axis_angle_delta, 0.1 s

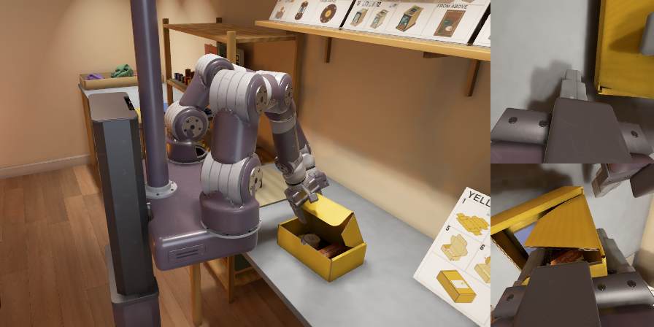R 416 52 123, 46 7 -89, 88 13 46, 69. L 502 118 72, 21 -44 -87, -98 -14 -17, 0. Base. Camera -185 -860 756, 35 85 -40, 93 -37 2

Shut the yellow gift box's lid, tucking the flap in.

right position: 0.0 -0.3 -0.8; rotation: -0.18 0.97 -0.15 1.6; gripper: 6.6
left position: 0.0 -0.1 -0.1; rotation: 0.30 0.95 -0.09 0.1; gripper: 0.1
base: 0.0 0.0 0.0
